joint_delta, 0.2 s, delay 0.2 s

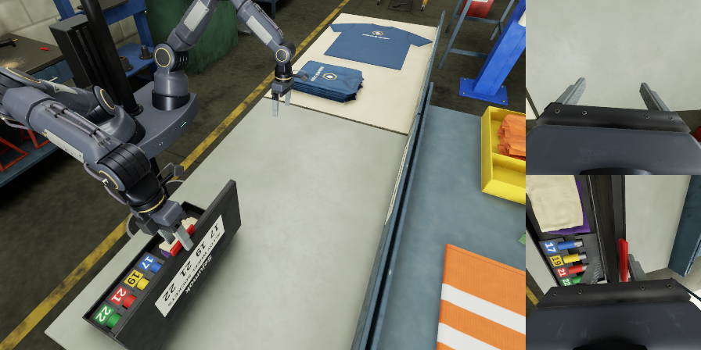R joints 41 38 37 67 -41 63 -95, 589 -443 262, 29 0 -96, 96 0 29, 48. L joints 7 37 -7 88 -11 51 -8, 520 291 163, 4 -12 -99, -4 -99 12, 101. Torso joints 576. Base. Camera 926 -667 855, -32 61 -73, 89 45 -1

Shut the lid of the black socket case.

R694367561783540246484499 L500501500498500501500500 B500500500
